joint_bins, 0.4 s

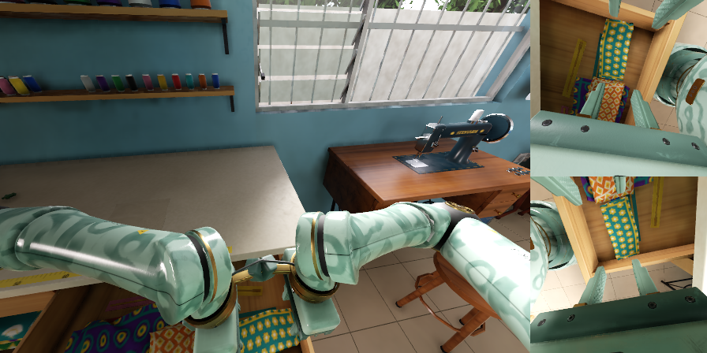R joints 83 33 -74 142 122 -124 57, 334 -88 190, 1 12 -99, 100 1 1, 43. L joints 101 21 -91 134 114 -102 56, 331 20 190, 1 -13 -99, -100 -2 0, 43. Torso joints 197. Base. Head -10 35. Camera 218 -15 587, 81 -14 -57, -17 -98 0

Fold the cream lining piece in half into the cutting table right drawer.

146 127 138 122 154 126 130 99 144 133 138 125 151 126 121 100 128 128 128 128 128 128
